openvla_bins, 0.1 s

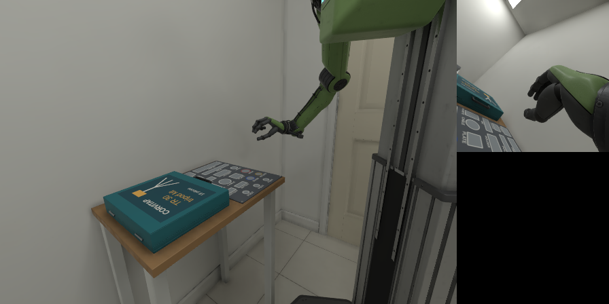R 134 -81 945, -81 57 -11, -46 -74 -49, 28, tips 15 25 125, 23 68 126, 6 68 125, -10 40 66. Base. Camera 1159, -6 -96 -27

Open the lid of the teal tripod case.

128 128 128 128 128 128 75 128 128 128 128 128 128 128 128 128 128 128 128 128 128 140
